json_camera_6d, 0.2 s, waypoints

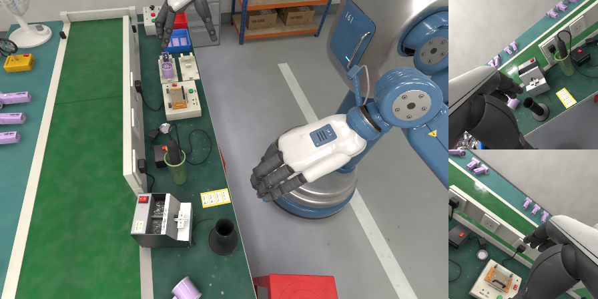R -115 -365 838, -3 56 83, -98 16 -15, 136, tips 21 -15 175, 30 148 177, 6 149 178, -18 150 173, -40 147 146. L 156 54 606, -3 56 83, 98 -16 15, 136, tips 21 15 175, 30 -148 177, 6 -149 178, -18 -150 173, -40 -147 146. Camera 848, 3 -56 -83
{"right": {"position": [-0.115, -0.365, 0.838], "rotation": [0.216, 0.814, -0.539, -0.976, 0.162, -0.146], "gripper": 0.136, "thumb": [0.021, -0.015, 0.175], "index": [0.030, 0.148, 0.177], "middle": [0.006, 0.149, 0.178], "ring": [-0.018, 0.150, 0.173], "little": [-0.040, 0.147, 0.146]}, "left": {"position": [0.156, 0.054, 0.606], "rotation": [-0.216, -0.815, 0.538, 0.976, -0.162, 0.146], "gripper": 0.136, "thumb": [0.021, 0.015, 0.175], "index": [0.030, -0.148, 0.177], "middle": [0.006, -0.149, 0.178], "ring": [-0.018, -0.150, 0.173], "little": [-0.040, -0.147, 0.146]}}

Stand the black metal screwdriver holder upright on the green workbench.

{"right": {"position": [-0.116, -0.355, 0.853], "rotation": [0.215, 0.814, -0.539, -0.976, 0.161, -0.147], "gripper": 0.136, "thumb": [0.021, -0.015, 0.175], "index": [0.030, 0.148, 0.177], "middle": [0.006, 0.149, 0.178], "ring": [-0.018, 0.150, 0.173], "little": [-0.040, 0.147, 0.146]}, "left": {"position": [0.156, 0.064, 0.621], "rotation": [-0.216, -0.814, 0.539, 0.976, -0.161, 0.146], "gripper": 0.136, "thumb": [0.021, 0.015, 0.175], "index": [0.030, -0.148, 0.177], "middle": [0.006, -0.149, 0.178], "ring": [-0.018, -0.150, 0.173], "little": [-0.040, -0.147, 0.146]}}
